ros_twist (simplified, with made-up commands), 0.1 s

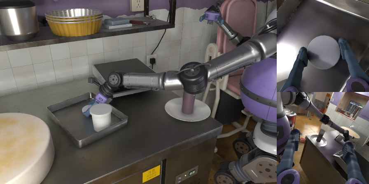R 423 -64 350, -38 92 -7, 92 38 11, 100. L 663 666 28, 55 37 -75, 55 -83 0, 72. Camera -67 1215 581, 55 -69 -47, -78 -62 0

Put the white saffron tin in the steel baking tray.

right_twist: {linear: {x: 0.000, y: 0.000, z: 0.000}, angular: {x: 0.00, y: 0.00, z: 0.00}}
right_gripper: {position: 0.100}
left_twist: {linear: {x: 0.000, y: 0.000, z: 0.000}, angular: {x: 0.00, y: 0.00, z: 0.00}}
left_gripper: {position: 0.100}
